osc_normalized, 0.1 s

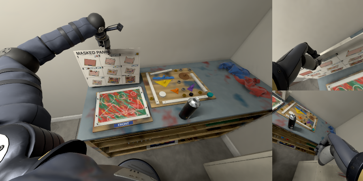R 377 -482 1244, 0 0 -100, 94 34 0, 0, tips 21 44 80, 18 46 124, 6 44 74, -10 40 66, -22 39 60. L 633 417 1177, 4 3 -100, -85 -53 -5, 0, tips 14 -36 123, 23 -48 125, 4 -50 124, -11 -43 56, -22 -42 51. Base. Head 21 49. Camera 123 29 1498, 61 24 -75, 36 -93 0

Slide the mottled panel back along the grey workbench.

[0.000, 0.000, 0.000, 0.000, 0.000, 0.000, 1.00, 0.000, 0.000, 0.000, 0.000, 0.000, 0.000, 0.000, 0.000, 0.000, 0.000, 0.000, 0.000, 0.000, 0.000, 0.000, 0.034, 0.019, -0.048, -0.002, 0.008, -0.007, 1.00, 0.000, 0.000, 0.000, 0.000, 0.000, 0.000, 0.000, 0.000, 0.000, 0.000, 0.000, 0.000, 0.000, 0.000, 0.000, 0.000, 0.000, 0.000, 0.000, 0.000]
